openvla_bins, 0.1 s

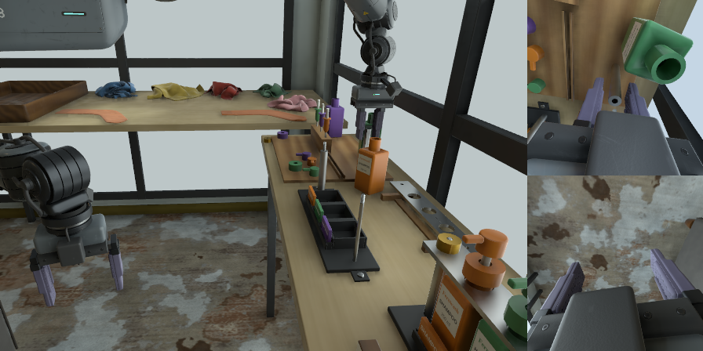R -300 188 596, -1 92 40, -93 14 -34, 94. L 273 -109 929, -1 92 40, 100 -2 6, 32. Base. Camera 1163, 1 -92 -40

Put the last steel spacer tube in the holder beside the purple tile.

128 128 128 128 128 128 255 128 128 128 128 128 128 25 128 128 128
